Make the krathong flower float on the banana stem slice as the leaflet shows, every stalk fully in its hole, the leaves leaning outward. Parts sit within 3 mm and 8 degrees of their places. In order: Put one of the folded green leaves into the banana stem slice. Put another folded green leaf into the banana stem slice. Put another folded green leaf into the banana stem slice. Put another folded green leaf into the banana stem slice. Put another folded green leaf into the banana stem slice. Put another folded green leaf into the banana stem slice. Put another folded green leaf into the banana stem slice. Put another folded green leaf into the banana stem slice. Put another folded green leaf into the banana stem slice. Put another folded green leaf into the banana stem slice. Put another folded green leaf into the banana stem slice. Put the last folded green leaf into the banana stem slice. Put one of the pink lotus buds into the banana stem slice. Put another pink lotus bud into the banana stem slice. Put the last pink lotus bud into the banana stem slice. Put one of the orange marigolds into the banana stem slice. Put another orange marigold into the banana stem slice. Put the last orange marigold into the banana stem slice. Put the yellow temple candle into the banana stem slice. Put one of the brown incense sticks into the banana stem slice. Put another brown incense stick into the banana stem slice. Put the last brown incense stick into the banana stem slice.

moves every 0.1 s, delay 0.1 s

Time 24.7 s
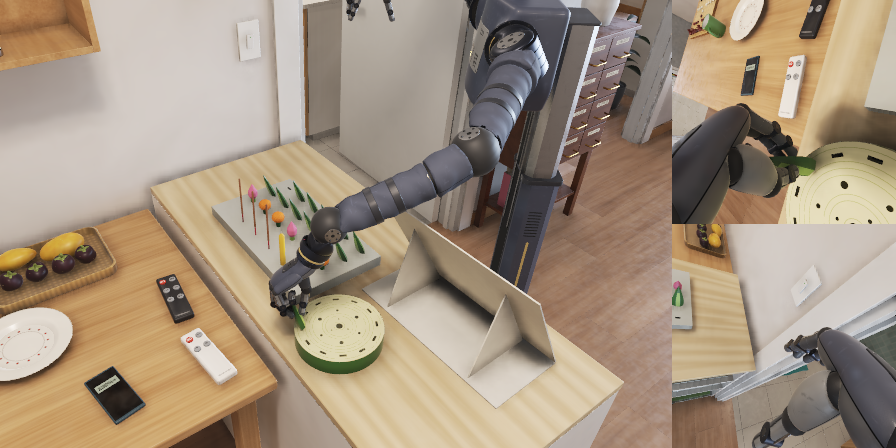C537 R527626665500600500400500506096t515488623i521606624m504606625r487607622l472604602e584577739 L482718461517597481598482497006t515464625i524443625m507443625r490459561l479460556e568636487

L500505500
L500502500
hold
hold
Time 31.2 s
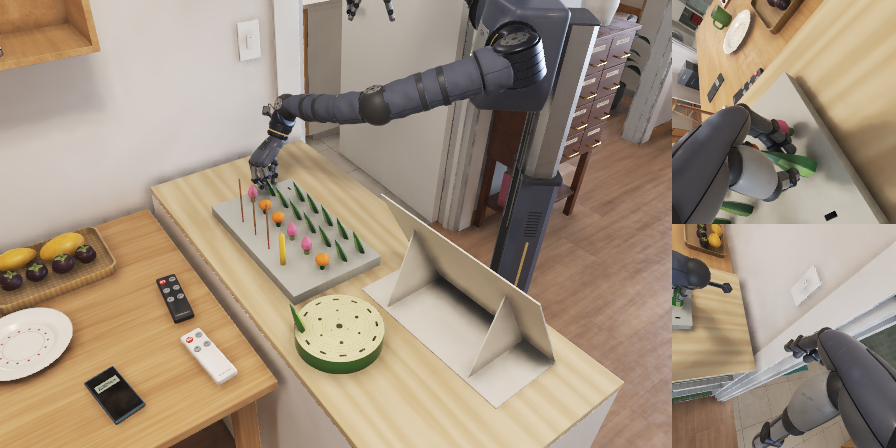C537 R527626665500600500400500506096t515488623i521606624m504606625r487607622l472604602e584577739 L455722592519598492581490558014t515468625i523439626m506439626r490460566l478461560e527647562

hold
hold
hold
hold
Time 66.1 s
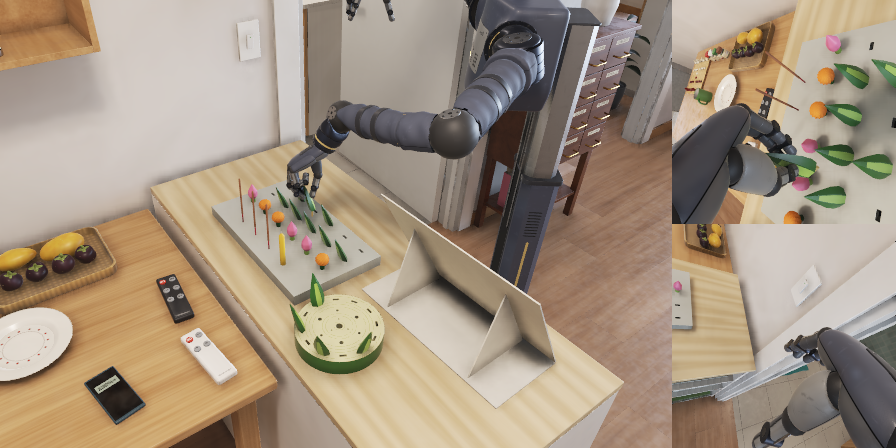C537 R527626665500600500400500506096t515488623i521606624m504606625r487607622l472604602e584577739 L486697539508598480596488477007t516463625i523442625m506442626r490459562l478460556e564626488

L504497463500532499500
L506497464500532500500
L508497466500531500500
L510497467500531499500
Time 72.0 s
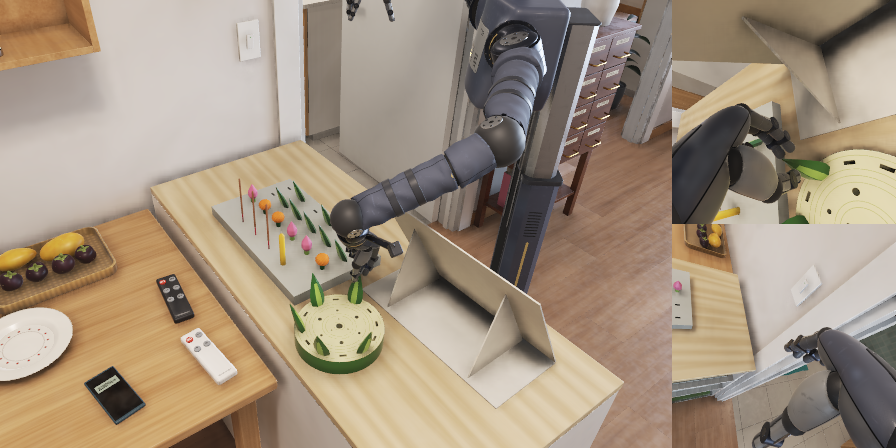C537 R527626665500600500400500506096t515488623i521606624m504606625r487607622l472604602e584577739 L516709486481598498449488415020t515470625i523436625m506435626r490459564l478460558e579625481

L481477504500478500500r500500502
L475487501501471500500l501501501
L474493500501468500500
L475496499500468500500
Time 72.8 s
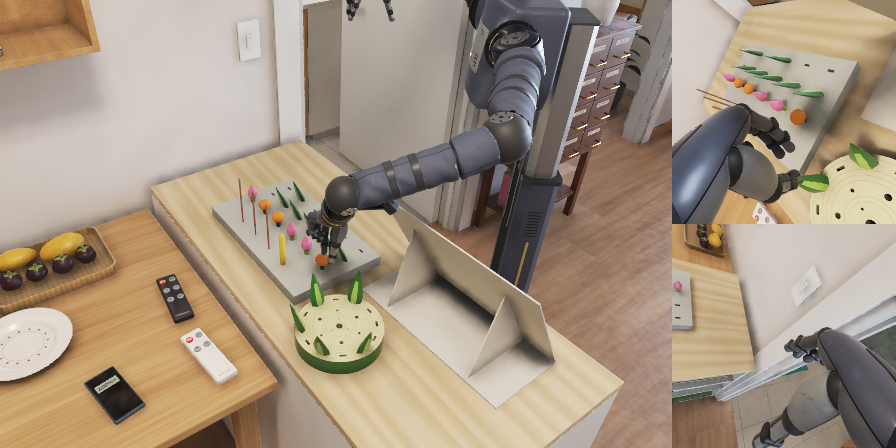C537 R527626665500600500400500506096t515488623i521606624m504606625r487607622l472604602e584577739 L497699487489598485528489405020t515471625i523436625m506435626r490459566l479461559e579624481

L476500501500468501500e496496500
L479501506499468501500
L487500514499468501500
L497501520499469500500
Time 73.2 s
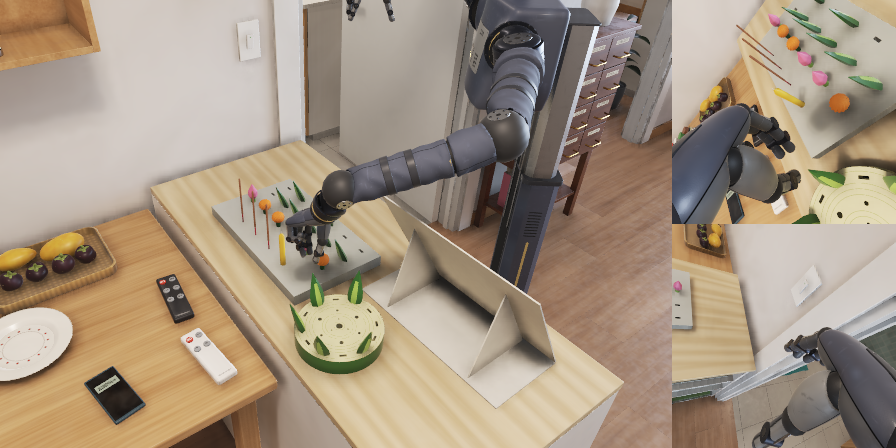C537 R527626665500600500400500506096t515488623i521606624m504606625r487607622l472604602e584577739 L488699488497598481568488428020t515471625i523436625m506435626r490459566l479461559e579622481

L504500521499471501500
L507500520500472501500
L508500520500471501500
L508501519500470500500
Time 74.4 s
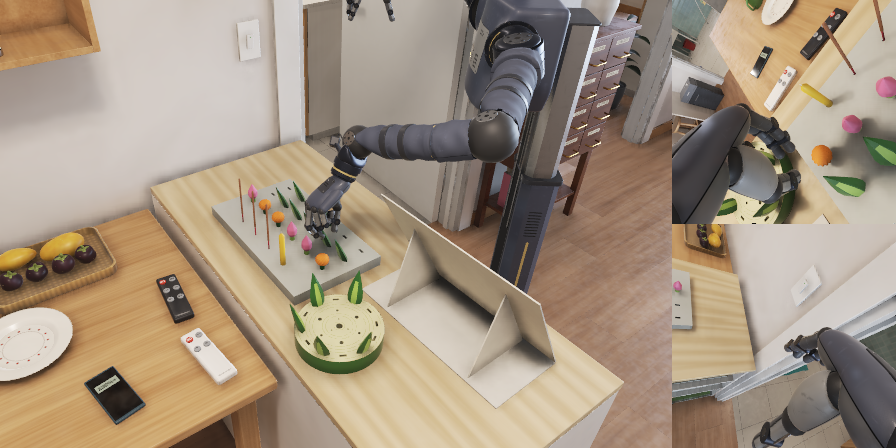C537 R527626665500600500400500506096t515488623i521606624m504606625r487607622l472604602e584577739 L499704515517598490586490551020t515471625i523436625m506435626r490459566l479461559e570625484

L508516509500493499500
hold
L501501500
hold
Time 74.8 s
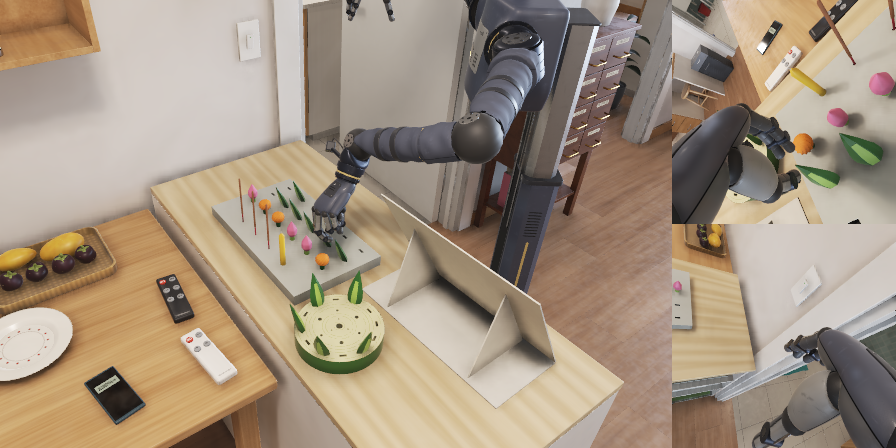C537 R527626665500600500400500506096t515488623i521606624m504606625r487607622l472604602e584577739 L502709518519598492581490558020t515471625i523436625m506435626r490459566l479461559e568627485

hold
hold
L501506502t500498500m500501500
L503514503t500491498i500503499m500504498r500500499l500500499
L506520504t500497500i501503500m500503500r500501500l500500501
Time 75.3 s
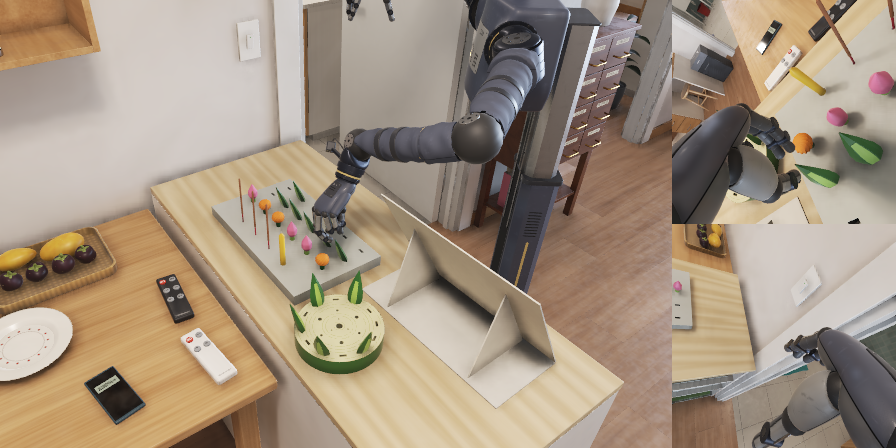C537 R527626665500600500400500506096t515488623i521606624m504606625r487607622l472604602e584577739 L502711518519598492581489558019t515470625i523436625m506436625r490459566l479461559e567628486

L506521504t500493498i500504499m500504499r500500499l500500499
L506519504t500502501i500501501m500501501r499500500l500500501
L505515504
L504511503
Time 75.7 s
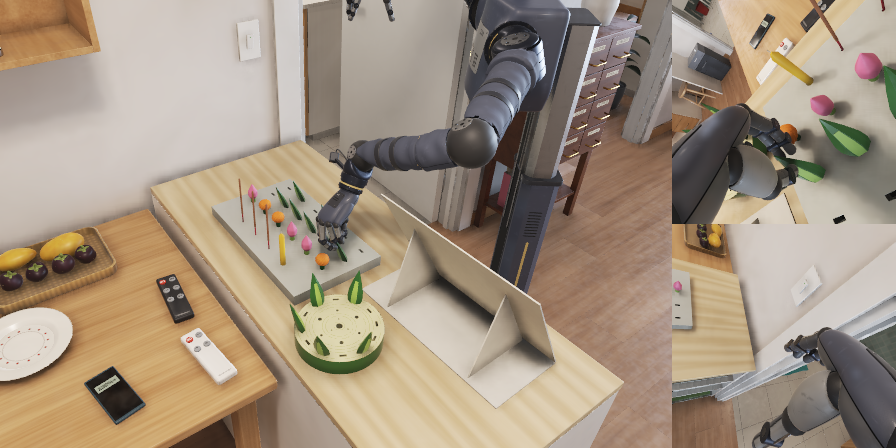C537 R527626665500600500400500506096t515488623i521606624m504606625r487607622l472604602e584577739 L505719520519598492581489558010t515465624i523439625m506439625r490460566l479461559e566631487

L502507502
L501504501
hold
hold
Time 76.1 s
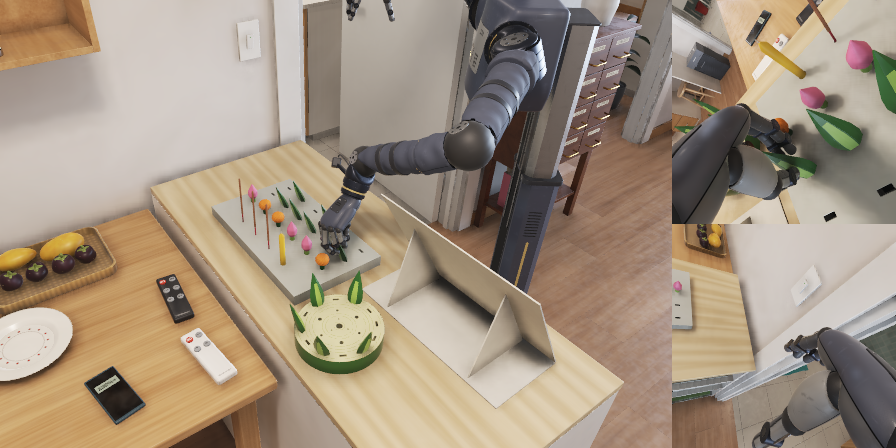C537 R527626665500600500400500506096t515488623i521606624m504606625r487607622l472604602e584577739 L506722521519598492581489558013t515467625i523439626m506439625r490460566l478461560e566632488

hold
Lt500494500i500506500m500505500
hold
Lt500494500i500507500m500506500
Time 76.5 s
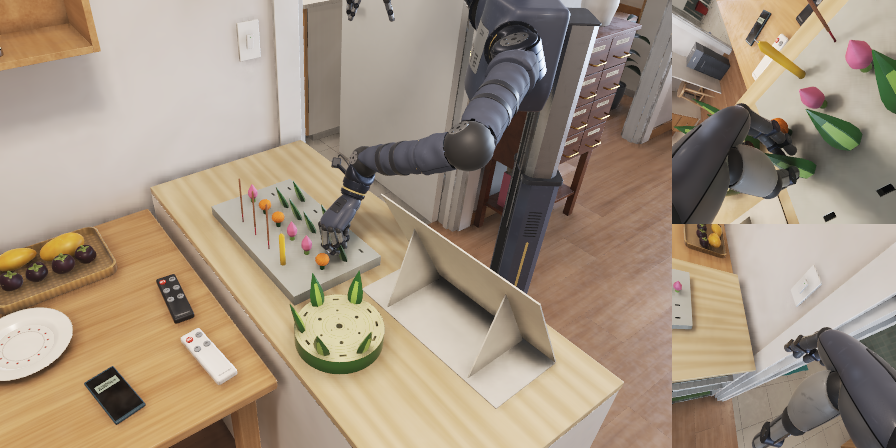C537 R527626665500600500400500506096t515488623i521606624m504606625r487607622l472604602e584577739 L506722521519598492581489558007t515464625i524443626m506442626r490460566l478461560e566632487

Lt500497499i500503499m500502499
Lt500494498i500503498m500503498r500500499l500500498
Lm500502498r500500497
L500499500i499502499l501500497
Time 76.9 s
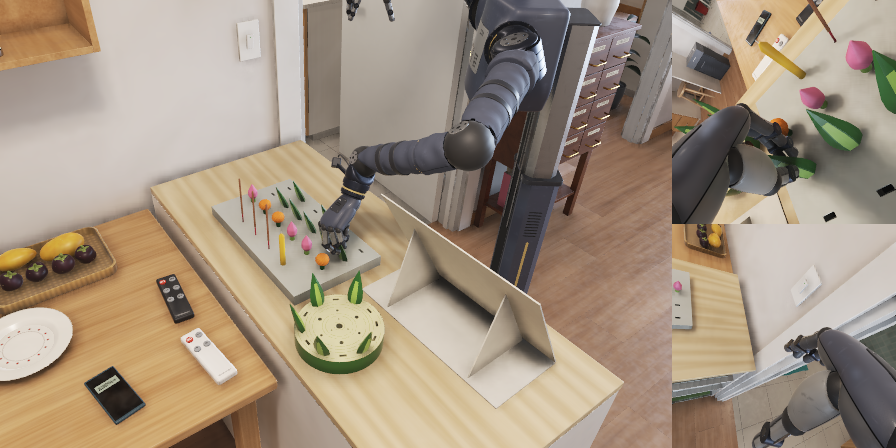C537 R527626665500600500400500506096t515488623i521606624m504606625r487607622l472604602e584577739 L506722521519598492581489558006t515464625i524444625m507442626r490460565l478461559e566632487

L500496500r500500497l501499498
L500492500
L501490500
L501487500
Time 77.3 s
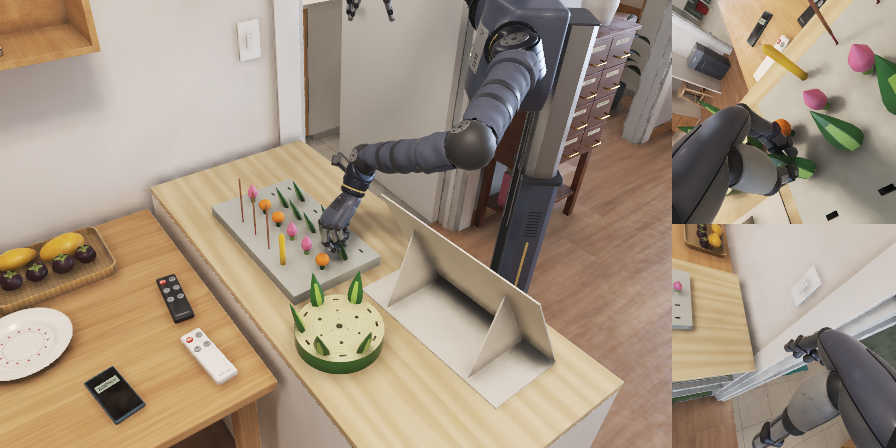C537 R527626665500600500400500506096t515488623i521606624m504606625r487607622l472604602e584577739 L506719521519598492581489558006t515464625i524443626m507442625r490460562l479460556e566631487

L500482499500499500500
L499478492500494500500
L498475482500486500500
L497478473500478500500e502490498
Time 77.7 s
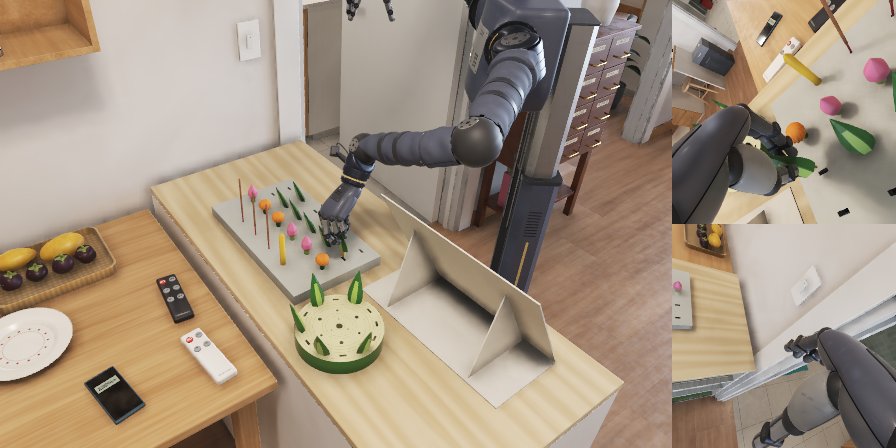C537 R527626665500600500400500506096t515488623i521606624m504606625r487607622l472604602e584577739 L505710517519598494575490566006t515464625i524443626m507442625r490460562l479460556e569628485

L496485470500472500500
L496491470501469499500
L497494470501468499500
L497495470500467500500
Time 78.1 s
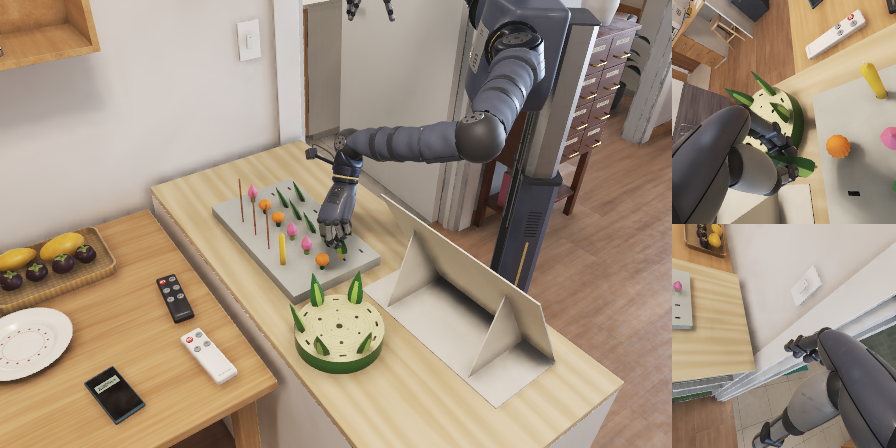C537 R527626665500600500400500506096t515488623i521606624m504606625r487607622l472604602e584577739 L504705504520598504539488591006t515464625i524443626m507442625r490460562l479460556e568626485

L497497470500467500500
L498497470500468500500
L499498469500468500500
L500498470500468500500e492498504
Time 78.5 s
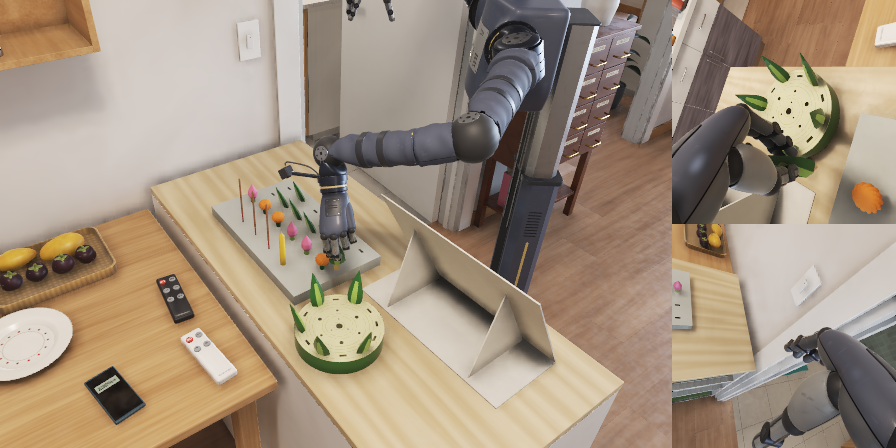C537 R527626665500600500400500506096t515488623i521606624m504606625r487607622l472604602e584577739 L503704492515598513491488599006t515464625i524443626m507442625r490460562l479460556e566627486

L503498470500468500500
L507496471500468500500
L512497473500468500500
L518497476500468501500
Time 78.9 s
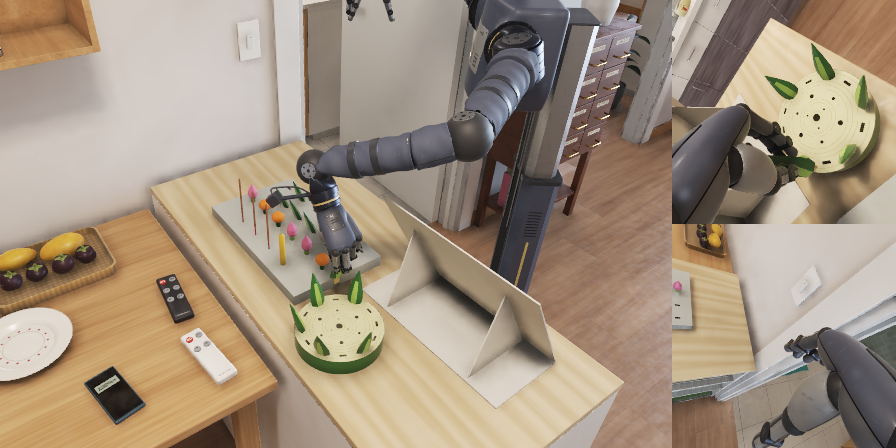C537 R527626665500600500400500506096t515488623i521606624m504606625r487607622l472604602e584577739 L505703480507598520447487584006t515464625i524443626m507442625r490460562l479460556e565627487

L523498480500468501500
L526498483500468500500
L527498485500468500500
L527500485500468500500
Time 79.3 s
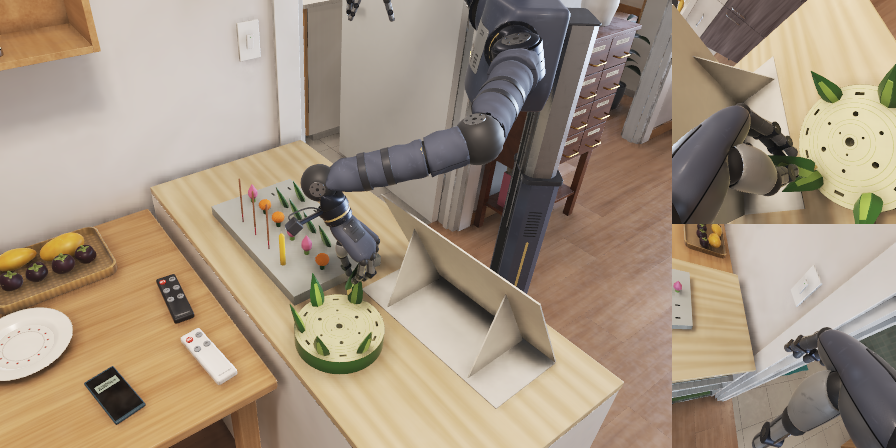C537 R527626665500600500400500506096t515488623i521606624m504606625r487607622l472604602e584577739 L516702472496598520414487549006t515464625i524443626m507442625r490460562l479460556e570627484

L527502485500468500500
L527506486500470500500
L527512485500474501500
L521517488500482500500
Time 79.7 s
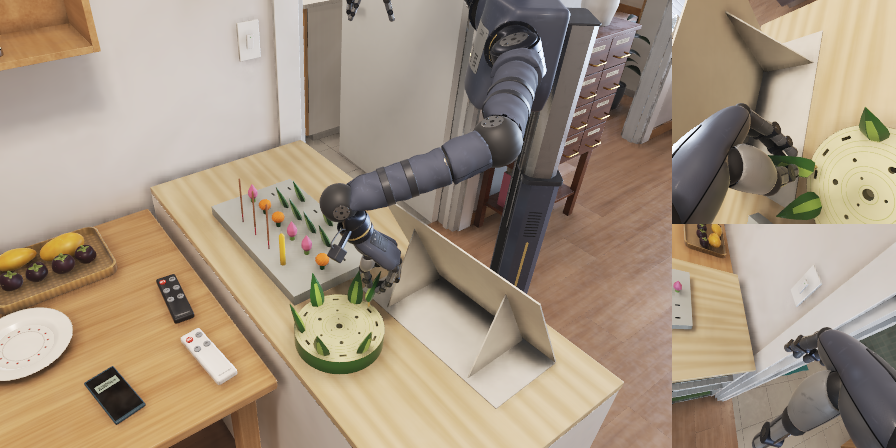C537 R527626665500600500400500506096t515488623i521606624m504606625r487607622l472604602e584577739 L527705466487598517401486508006t515464625i524444626m507442625r490460562l479460556e578627481

L512519493500492500500
L503516499500498500500
L500508500
hold
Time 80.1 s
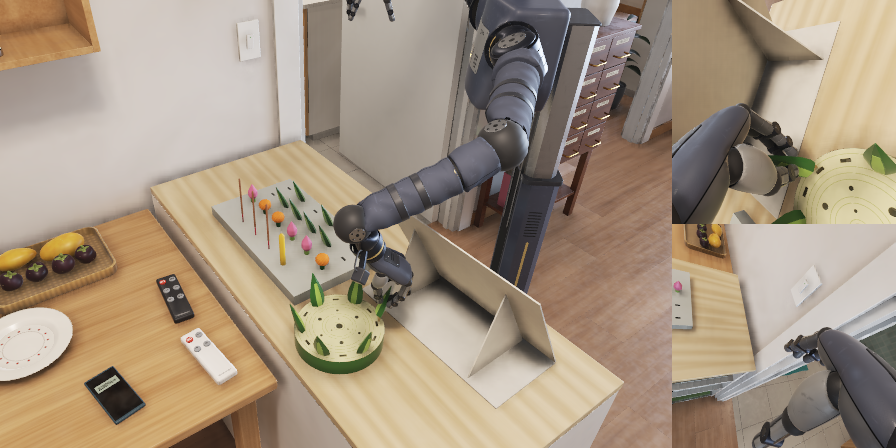C537 R527626665500600500400500506096t515488623i521606624m504606625r487607622l472604602e584577739 L530711464486598515401486500006t515464625i524443626m507442625r490460562l479460556e578628481

hold
hold
hold
L499502499499500501500
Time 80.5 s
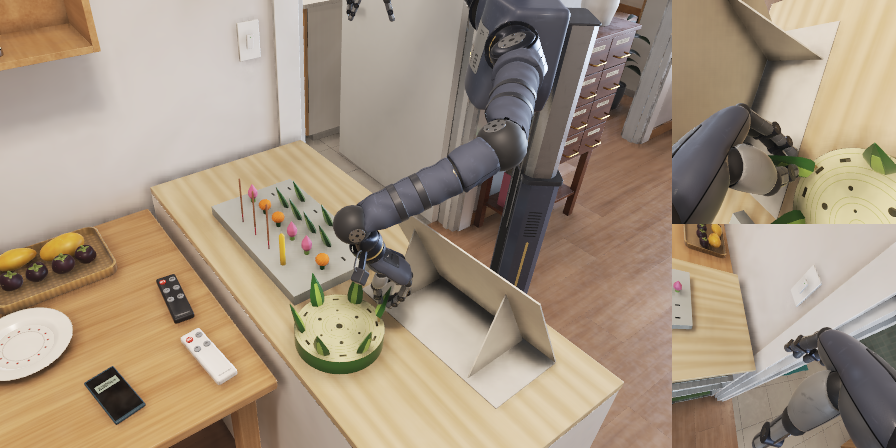C537 R527626665500600500400500506096t515488623i521606624m504606625r487607622l472604602e584577739 L530711464486598515401486500006t515464625i524443626m507442625r490460562l479460556e578628481

L498505499499501502500
L499505499499501502500
L500503500
L501502500
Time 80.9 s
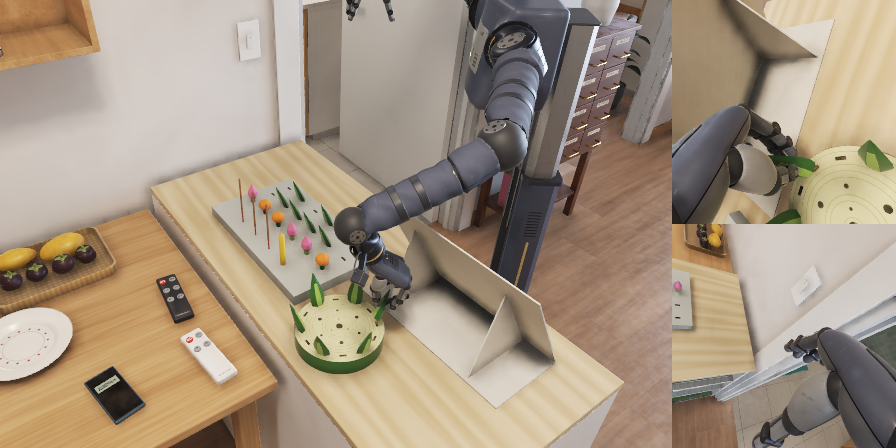C537 R527626665500600500400500506096t515488623i521606624m504606625r487607622l472604602e584577739 L529713463484598514401484501006t515464625i524443626m507442625r490460562l479460556e579628481

L501502501
L500503501
L500503501
L500503501
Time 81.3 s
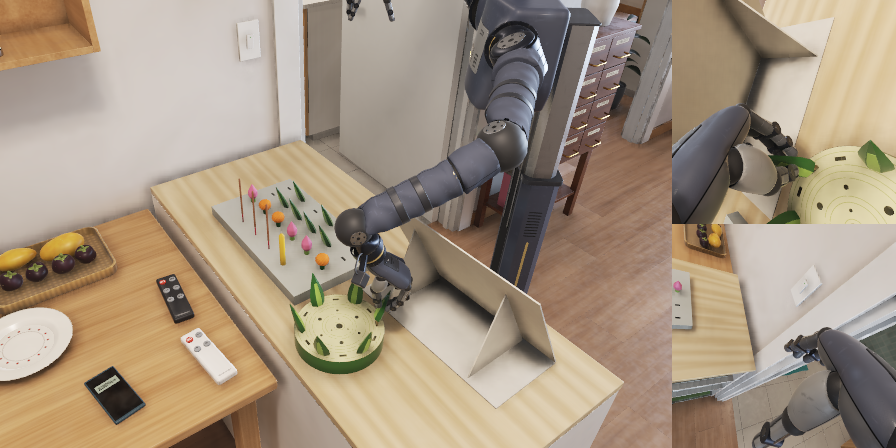C537 R527626665500600500400500506096t515488623i521606624m504606625r487607622l472604602e584577739 L529714464484598514401484501006t515464625i524443626m507442625r490460562l479460556e578629481

L500503500
hold
L500501500
hold
